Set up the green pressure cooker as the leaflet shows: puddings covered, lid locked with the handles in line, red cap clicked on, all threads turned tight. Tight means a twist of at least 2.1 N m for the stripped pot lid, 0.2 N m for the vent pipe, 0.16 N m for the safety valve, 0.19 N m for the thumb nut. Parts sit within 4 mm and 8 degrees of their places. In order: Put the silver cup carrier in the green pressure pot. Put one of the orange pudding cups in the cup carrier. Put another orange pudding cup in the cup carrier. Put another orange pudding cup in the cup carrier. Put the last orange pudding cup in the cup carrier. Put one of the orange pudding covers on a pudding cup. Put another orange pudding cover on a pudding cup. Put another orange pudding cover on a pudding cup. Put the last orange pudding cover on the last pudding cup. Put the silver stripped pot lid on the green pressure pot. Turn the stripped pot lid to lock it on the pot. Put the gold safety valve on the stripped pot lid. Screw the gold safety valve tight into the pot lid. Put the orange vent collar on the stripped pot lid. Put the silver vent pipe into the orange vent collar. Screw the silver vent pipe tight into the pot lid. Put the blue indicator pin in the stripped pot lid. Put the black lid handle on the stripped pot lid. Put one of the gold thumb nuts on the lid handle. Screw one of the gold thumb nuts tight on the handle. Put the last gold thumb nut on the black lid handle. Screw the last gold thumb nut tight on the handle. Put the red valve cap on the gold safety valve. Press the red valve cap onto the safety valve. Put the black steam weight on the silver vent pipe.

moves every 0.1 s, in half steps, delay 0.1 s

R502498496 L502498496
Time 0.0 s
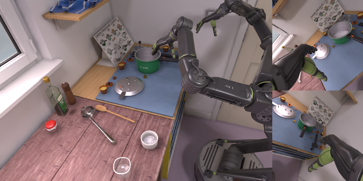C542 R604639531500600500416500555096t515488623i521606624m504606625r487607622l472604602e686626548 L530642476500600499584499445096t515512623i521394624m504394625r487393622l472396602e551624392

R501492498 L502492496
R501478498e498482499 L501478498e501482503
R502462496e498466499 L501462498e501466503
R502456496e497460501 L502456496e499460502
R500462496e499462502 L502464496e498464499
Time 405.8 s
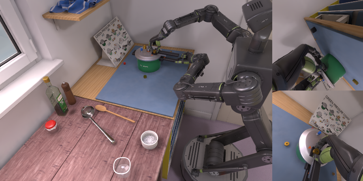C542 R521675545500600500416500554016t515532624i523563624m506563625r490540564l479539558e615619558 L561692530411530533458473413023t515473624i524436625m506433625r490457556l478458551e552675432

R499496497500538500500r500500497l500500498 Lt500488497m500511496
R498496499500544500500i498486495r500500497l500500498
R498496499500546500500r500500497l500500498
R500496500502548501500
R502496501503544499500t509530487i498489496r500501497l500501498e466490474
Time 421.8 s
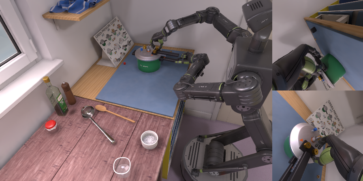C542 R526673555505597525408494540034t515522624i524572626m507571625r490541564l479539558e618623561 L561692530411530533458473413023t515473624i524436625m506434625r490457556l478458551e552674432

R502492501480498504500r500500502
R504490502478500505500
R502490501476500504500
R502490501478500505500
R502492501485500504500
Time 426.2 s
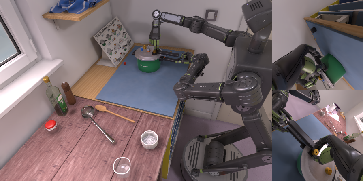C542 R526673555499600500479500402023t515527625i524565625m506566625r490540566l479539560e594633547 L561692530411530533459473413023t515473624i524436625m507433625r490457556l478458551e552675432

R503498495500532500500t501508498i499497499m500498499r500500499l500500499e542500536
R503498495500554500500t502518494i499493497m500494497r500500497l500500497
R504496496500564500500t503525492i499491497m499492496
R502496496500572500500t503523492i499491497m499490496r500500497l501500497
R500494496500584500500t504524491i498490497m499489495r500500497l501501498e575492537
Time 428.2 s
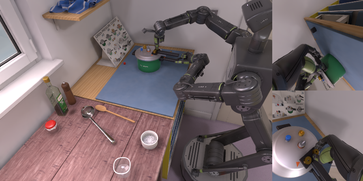C542 R526673555499600500506501600016t516531624i524562625m506563625r490543556l478542551e600617548 L561692530411530533458473413023t515473624i524436625m506433625r490457556l478458551e553674433

hold
hold
R504496497500496500500t499509498i499496499m500496499
R504496497500494500500t500502500i500499500m500499500
R505496498500494500500t500499500i500502500m500502500
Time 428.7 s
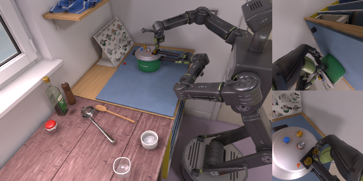C542 R526673555500600500513500599017t516530624i524562625m506563625r490543556l478542551e598618547 L561692530411530533458473413023t515473624i524436625m506433625r490457556l478458551e552674433

R504496497500486500500t500497500i500504500m500504500
R504492497500446500500t499496500i500505500m500505500
R502486496500406500500e573492547
R502488496500388500500e583504552
R502494496500386500500i500502500m500501500r500498504l500500503e585516549
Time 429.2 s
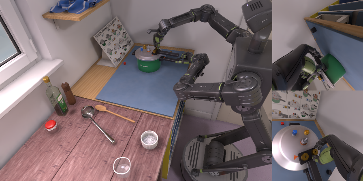C542 R526671555500600500465500594027t516526625i524567625m506568625r490543556l478542551e607617553 L561692530411530533458473413023t515473624i524436625m506433625r490457556l478458551e552674433

R500498496500392500500r500499504l500499504
R500496496499398502500t499499500m500501500r500498507l501497504
R500496496499404502500l501498504 Lt498492498i500501499m500508497
R500496496499412502500r500499505l500500503 Lt498491498i500501500m500509497
R500496496499416502500r500500502l500500503
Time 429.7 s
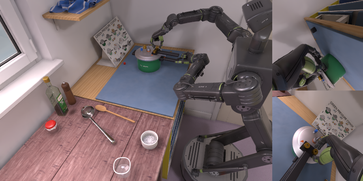C542 R526671555501600501403501524029t515525625i524569625m506569625r490540563l479539557e624623563 L561692531411530533458473413023t515473624i524436625m506433625r490457556l478458551e552675432

R502496496499418502500r500500502
R502496496499418502500e479536498
R502498496500416500500
R502498496502410501500
R500496496501404503500
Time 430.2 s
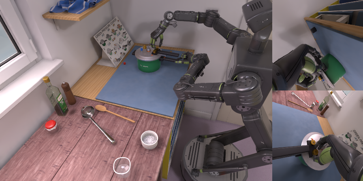C542 R526671555501600500410501456030t515524625i524569625m506569625r490540566l478539559e621631563 L561692531411530533458473413024t515473624i524436626m506433625r490457556l478458551e552675432

R503500495499412502500
R503504495500430500500
R504504497503440499500
R503502499502442501500
R502502496502460501500
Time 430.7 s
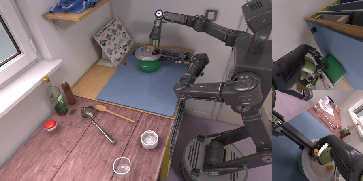C542 R526673555499600500469500405030t515524625i524569625m506569625r490540566l478539559e601634553 L561692531411530533458473413023t515473624i524436626m506433625r490457556l478458551e552675432

hold
R506498496
R507498499501500498500m500502501
R504498497
Rm500502501
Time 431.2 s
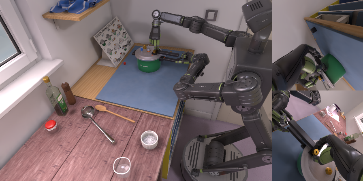C542 R526673555500600500481500402029t515524625i524569625m506569625r490540566l478539559e593633546 L561692531411530533459473413024t515473624i524436626m506433625r490457556l478458551e552675433

Rt500503500i500498500m500499501
R504498496t500506500i500495500m500496500
R506498496500504500500m500495500
R506498496500506500500t500505500i500495500m500494500
R504498496500506500500t501505498i499499499m500499499
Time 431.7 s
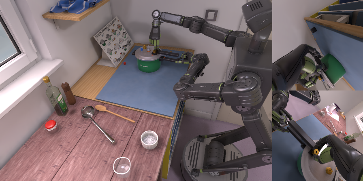C542 R526673555500600500479500402021t515529625i524564625m506564625r490540566l478539559e593633546 L561692530411530533458473413024t515473624i524436626m506433625r490457556l478458551e552675432

R502498496502524501500t501512496i499496498m500496497r500500498l501500498
R502498496502548501500t502518494i499494498m500493496r500500497e563506553
R504496496499562502500t502520494i499492498m500492497l501501497
R504496496499568502500t503524491i498489497m499489496r500500497
R503496495500580500500r500500497l500500498e576496540 Lt499491498m500508497
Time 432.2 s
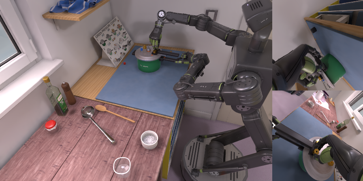C542 R526673555500600500445500417016t514532624i524562625m506564625r490540563l479540556e606634556 L561692531411530533458473413024t515473624i524436626m506433625r490457556l478458551e552674432

R500496496500592500500t504522492m500487496l500500498e574478532
R502496496499592502500t504521493m500489496r500500497l500500498
R502496496499586502500t503519493i499490497m500490496l500501498
R501496498500582500500t503517494i499491497m500491496r500501497l500501498
R501496498500582500500t503515496i499492498m500492497l500501498
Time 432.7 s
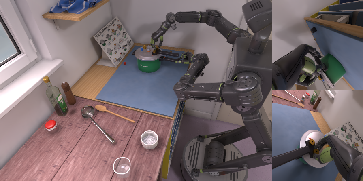C542 R526673555500600500401500483015t514532624i524562625m506563625r490540559l479540553e625630564 L561692530411530533458473413024t515473624i524436626m506433625r490457556l478458551e552675432

R501496498500584500500t502513496i498493498r500501498l500501498e494474495
R501496498500586500500t502512496m500493497e479464488
R501498498500592500500t501511497i498494498m500494498r499501499
R503496499500598500500t501510497i499494498e446470473
R503496499500606500500t501511497r500501499
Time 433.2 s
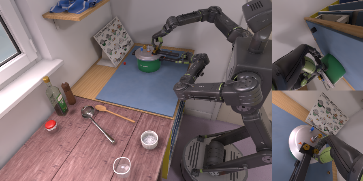C542 R526673555500600500420500560016t515532624i524563625m506563625r490541557l478542551e622622562 L561692530411530533458473413024t515473624i524436626m506433625r490457556l478458551e552675432

R503496499500614500500r500502499
R503498499500616500500e409488444
R504496500501616498500
R504496500501616498500
R505498498501610498500t500512496m500497498e417510428 Li499503499
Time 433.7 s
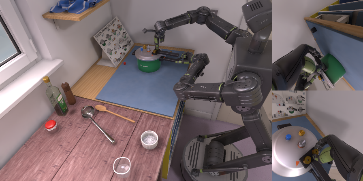C542 R526673555500600499504501600016t516531624i524562625m506562625r490543556l478542551e600618549 L561692530411530533458473413023t515473624i524436626m506433625r490457556l478458551e552675433

R505496498501570498500
R505496498500526500500m500497499 Lt499490498m499510497
Rt500514496m500495498 Lt500488497i499503499
R507496499t501516495i498493498 Li499504499
Rt501514496i499495498
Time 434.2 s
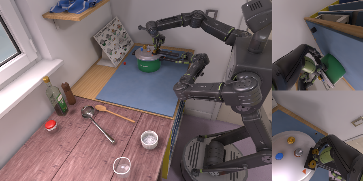C542 R526673555500600499555501584016t515530624i524562625m506562624r490543556l478542551e589619539 L561692530411530533458473413023t515473624i524436625m506433625r490457556l478458551e553674433

R505496498500498500500t500505499i500498500m500499500
R505496498500496500500t500499500i500501500m500501500
R505496498500494500500t500497500i500503500m500503500
R505496498500488500500t500496500i500505500m500505500
R501492498500450500500m500505500e532480525
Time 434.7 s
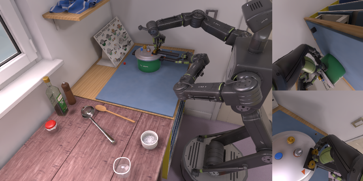C542 R527673555500600500552500585022t516527625i524564625m506564624r490543556l478542551e590619540 L561692530411530533458473413023t515473624i524436625m506433625r490457556l478458551e553674433

R501488498500408500500e561470548
R502490496498390499500e581484562
R502494496498386499500i500501500r500498502l500499502e585498562
R500496496499384502500t499499500m500501501r500499504l500499503
R500498496499386502500i500502500r500498507l501497504
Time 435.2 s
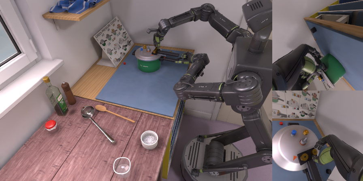C542 R527671556501600500466500594027t516525624i524567625m506568625r490542557l478541552e606615552 L561692531411530533458472413023t515473624i524436625m506433625r490457556l478458551e552674433

R500498496500394500500l501499505e574524541
R500498496500400500500m500501500r500500504
R500496496499406502500r500500502l500500503
R501498498499414502500r500500502
R501496498499418502500l500500502
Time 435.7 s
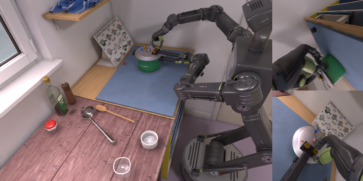C542 R526671555501600501403500526030t515524624i524569625m506569625r490541564l478539558e624621562 L561692530411530533458473413023t515473624i524436625m506433625r490457556l478458551e552674432

R501496498497418501500
R501496498500418500500r500499501e476542499
R502498496500416500500
R502500496500410500500
R500498496499404502500
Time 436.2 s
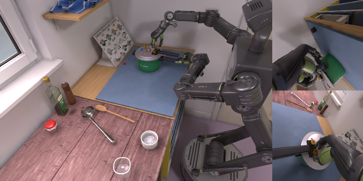C542 R526671555501600500413501450030t515524624i524569625m506570625r490540566l478539559e621631563 L561692530411530533458473413023t515473624i524436625m506433625r490457556l478458551e552675432

R503500495499412502500
R503502495502428501500 Lt499488497
R504504497502438501500
R503504499502442501500
R504502497503458499500
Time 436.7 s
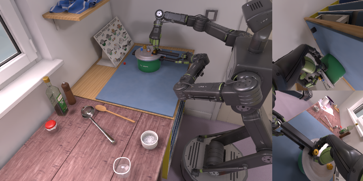C542 R526672555499600499463499407030t515524624i524569625m506570625r490540566l478540559e601634553 L561692530411530533458473413023t515473624i524436625m506433625r490457556l478458551e552675432

R503498495503482499500
hold
Rm501502501
R504498496500500500500t500502500m501500500
Rt500505500i499496500m500496500
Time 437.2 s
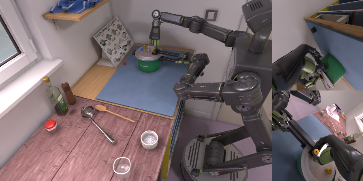C542 R526673555499600500481500402030t515524624i524569625m506569625r490540566l478540559e593633546 L561692531411530533459472413023t515473624i524437625m506433625r490457556l478458551e552675433

R502498492500504500500t500505500m500495500
Rt500505500i500496500m500495500
R504496496500506500500t500500499i500496500m500496500
R502496496502522501500t500500499i500496500e529498528
R502498496502544501500t501509498i499498500m500497499
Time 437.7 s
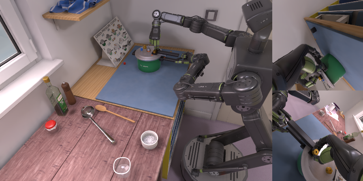C542 R526673555499600500478499402021t515528625i524564625m506563625r490540566l478540559e594633547 L561692530411530533458473413023t515473624i524437625m506433625r490457556l478458551e552675432

R504496496500560500500t502519495i499495498m500493497r500500497l501500498
R504496496500566500500t503528490i498490496m499489494
R502496496500580500500t503524491m499488494r500500497l501500497e580498542
R500496496499594502500t503522493i499491497r500500497e578482536
R500496496499594502500t503521493m500488495l500500498
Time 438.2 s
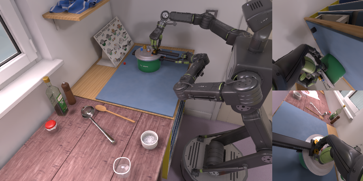C542 R526673555501600501423501436016t514531624i523562624m506563625r490540563l479540557e614633560 L561692531411530533458473413023t515473624i524437625m506433625r490457556l478458551e552674432

R502496496499586502500t503520493i499492497r500500497l500500498
R502496496500582500500t503519494i499493498m500489496r500500497l500500498e529472505
R502496496500584500500t502517495i499494498m499490496l500501498
R502496496500584500500t502516495r500501497l500501498
R502496496500584500500t502515495i499494498m499490496l500501498e479468488
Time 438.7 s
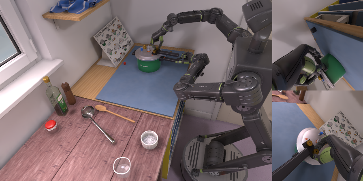C542 R526673555500600501400500504016t515531624i524562625m507563625r490540559l479540554e626626564 L561692530411530533458473413023t515473624i524437625m506433625r490457556l478458551e552675432

R501496498500592500500t502514496l500501498
R501496498500598500500m500491496r500501499e451466473
R501498498500606500500l500501499
R501496498500612500500
R503496499502616501500r499502499e411488445
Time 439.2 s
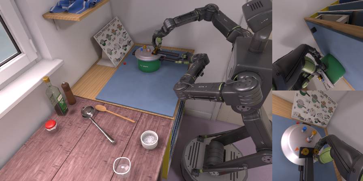C542 R526673555500600499449501586017t515531624i524562625m506563625r490541556l478542551e615617558 L561692530411530533458473413023t515473624i524437625m506433625r490457556l478458551e552674432

R503496499502616501500
R503496499501616498500
R504496497501612498500e416524430 Lt498488497
R505496498500576500500i499496499m499492497
R505496498
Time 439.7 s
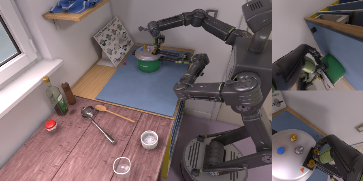C542 R526673555500600499543501590017t515530624i524562624m507563625r490543556l478542551e591619541 L561692530411530533458473413023t515473624i524437625m506433625r490457556l478458551e553674433

R505496498500504500500
Rt501515496 Lt498490497i499503499
Rt500513497i499496499m500494498 Lt498492498i499502499m501508497
Rt500505499i500498500m500498499
R504496497502496501500t500499500i500501500m500501500
R504496497502494501500t500497500i500503500m500503500
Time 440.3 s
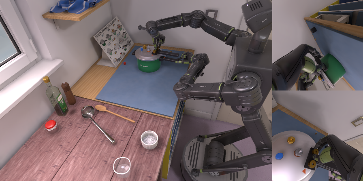C542 R526673555500600499554501584018t515530625i524562625m506563625r490543556l478542551e589620539 L561692530411530533458473413023t515473624i524436625m507433625r490457556l478458551e553675433

R504498497500490500500t500496500i500505500m500505500
R501494498500456500500t500497500
R501488498500412500500i500502500e558476549
R503486499500390500500t500498500i500501500m500502500r500499504l501498502e580474559
R502492496500386500500i500501500l500499503e586492560
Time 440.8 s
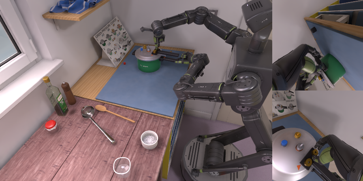C542 R526672556500600500511500599027t516525625i524567625m506568625r490543556l478542551e596617545 L561692530411530533458473413023t515473624i524436625m507433625r490457556l478458551e553675433

R500498496500386500500i500502500r500498507l501498506e587508559
R500498496500386500500r500500504l500499504
R500496496499392502500r500501503
R500498496499398502500r500500502l500500502e562530533
R502498496499406502500r500500502
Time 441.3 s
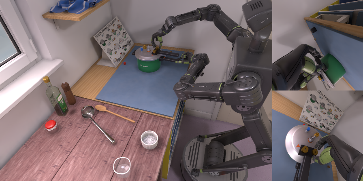C542 R526672555501600500419500559030t515524625i524569625m506569625r490542563l478540557e619619560 L561692531411530533459473413023t515473624i524436625m507433625r490457556l478458551e552674432

R502496496499414502500
R499496497500418500500r500499501l501500501
R499496497500418500500r500499501
R501496498500418500500
R501498498500418500500r500499501l500500501e463542493
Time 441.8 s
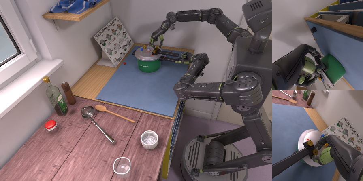C542 R526671555500600501402501482030t515524625i524569625m506569625r490541565l479539559e625626563 L561692530411530533458473413023t515473624i524436625m507433625r490457556l478458551e552675432

R502498496500412500500
R503500495500404500500
R503498495499410502500
R503502495499426502500
R502504496502438501500 Lt499491498i499502500
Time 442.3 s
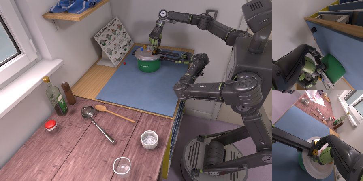C542 R526672555500600500441500419030t515524625i524569625m506569625r490540566l478539560e609634558 L561692531411530533458473413023t515473624i524436625m507433625r490457556l478458551e552675432

R503504499503444499500
R504502497503456499500
R504498496500476500500
hold
R504498496m501502501
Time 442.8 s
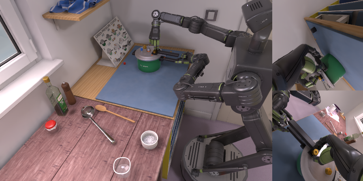C542 R526673555499600499481499402029t515524625i524569625m506568625r490540566l478539560e592633545 L561692530411530533458473413023t515473624i524436625m507433625r490457556l478458551e552675433

R504498496
R504498496503502499500t500506499i500496500m501496500
R505498494502504501500
R505498494500504500500t500506500i500496500m500495500
R504498496500506500500t500499500i500496500m500496500
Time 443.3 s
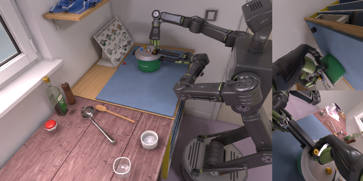C542 R526673555499600500480500402023t515527624i524566625m507565625r490540566l478539560e593633546 L561692530411530533458473413023t515473624i524436625m507433625r490457556l478458551e552675433

R503498495500518500500t500501500i499500500m499500500
R502498496500540500500t501510497i499497499m499496498r500500498l501500499e557502544
R504498497500558500500t501514496i499496498m499495497r500500497l501500497
R504496496500566500500t502516495i499494498m500494497
R503496495500578500500t503517495i499494498m500493497r500500497l501500497
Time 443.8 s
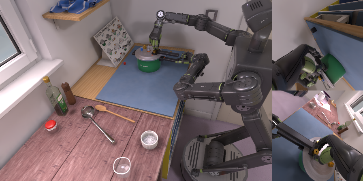C542 R526673555500600500449500414018t514530624i523563624m506563624r490540564l479540558e604633555 L561692531411530533458473413023t515473624i524436625m507433625r490457556l478458551e552674432

R501494494502590501500t504520494i499492498m500491497r500500497l501500498e578484536
R501494494501592503500t504523492i499490497m500489496l500500498
R501496494499588502500t505525490i499489496m500488495r500500497l500500498
R500496496499584502500t504524491l500500498e532472507
R500496496500582500500t505522492i499490497m499489495r500501497l500501498 Lt500490497m499508497
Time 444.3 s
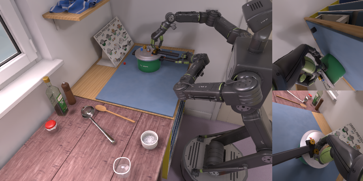C542 R526673555501600500404501471016t514531623i523563624m507563624r490540560l479540555e624630564 L561692530411530533459473413023t515473624i524436625m507433625r490457556l478458551e552675432

R500496496502582501500t504521492i498491497l500501498
R500496496502584501500t504520493m499490496r500501498l500501498e483470489 Lt499489497m499509497
R500496496500590500500t504519493i498491497r500501499 Lt499488497i499503499
R499496497500596500500t504518494r500501499l500501499e448468474 Lt500487497i499504499m500510497
R501496498503604499500m500491496
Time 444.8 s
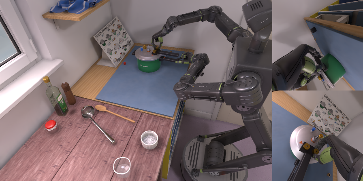C542 R526673555500600499417501556016t514531623i523563624m506562624r490541557l478541552e623622562 L561692530411530533458473413023t515473624i524436625m506433625r490457556l478458551e552675432

R501496498503612499500i499491497r499501499
R501496498503616499500t502517494r499501499e408482443
R501496498501616498500r500502499
R501494498501618498500
R503496499501618498500t502519494e409518426
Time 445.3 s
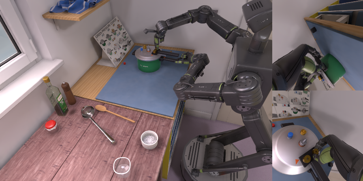C542 R526673555499600498507502600016t515531624i523563624m506561624r490543556l478542551e602617550 L561692530411530533458473413023t515473624i524436625m506433625r490457556l478458551e552675432

R504496497504586497500t502522492i499490497m499490496
R504494497503538499500
R503494499500510500500
hold
hold
